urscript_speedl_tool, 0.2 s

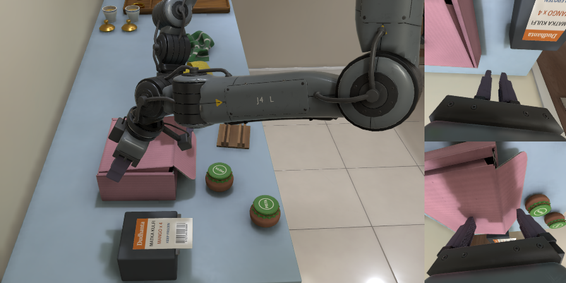R -101 644 810, -6 89 -45, 100 8 1, 90. L -187 592 632, -48 88 3, -12 -3 -99, 20. Base. Camera 754, 1 63 77, 100 -1 0

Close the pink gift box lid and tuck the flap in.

speedl(in_tool([-0.028, -0.004, -0.132, 0.04, -0.01, -0.11]), a=5) # right
rq_move(119) # right
speedl(in_tool([0.000, 0.000, 0.000, 0.00, 0.00, 0.00]), a=5) # left
rq_move(201) # left
set_base([0.000, 0.000, 0.00])
